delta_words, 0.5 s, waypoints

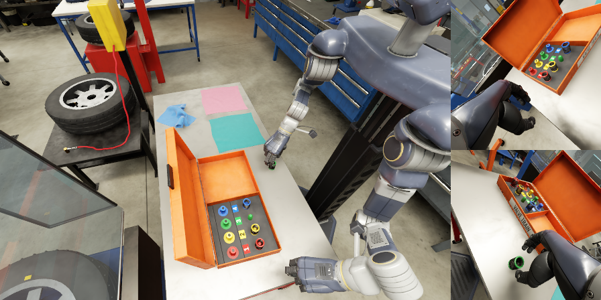R 215 748 555, 0 100 1, -71 1 -70, 45, tips 15 17 124, 23 77 126, 6 77 125, -10 40 66, -21 39 59. L 215 673 99, 0 100 0, 98 0 -17, 33, tips 15 -23 125, 23 -71 126, 7 -71 125, -10 -40 66, -22 -39 60. Base. Camera 817, -1 77 63, 100 1 0

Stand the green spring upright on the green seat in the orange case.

R left 1 down 34 away 1 close 1t500501500i500500500m500499500r500500500l500500500 L right 0 tipaway 0 close 1t500500500m500500500r500500499l500500500
